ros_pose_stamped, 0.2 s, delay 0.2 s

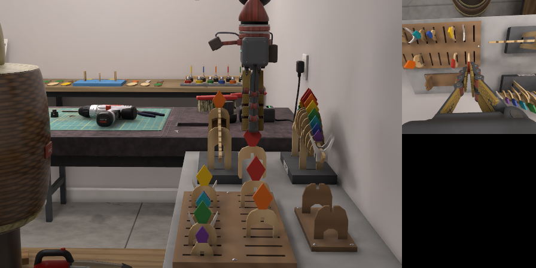R 656 -83 167, 0 0 -100, 3 100 0, 5. Camera 527 -1311 382, 2 98 -19, 100 -2 0
pose: {position: {x: 0.6558, y: -0.0831, z: 0.1668}, orientation: {x: 0.015, y: 1.000, z: 0.001, w: 0.002}}
gripper: {position: 0.0048}

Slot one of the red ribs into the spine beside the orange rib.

pose: {position: {x: 0.6408, y: 0.0062, z: 0.2144}, orientation: {x: 0.015, y: 1.000, z: 0.002, w: 0.001}}
gripper: {position: 0.0000}
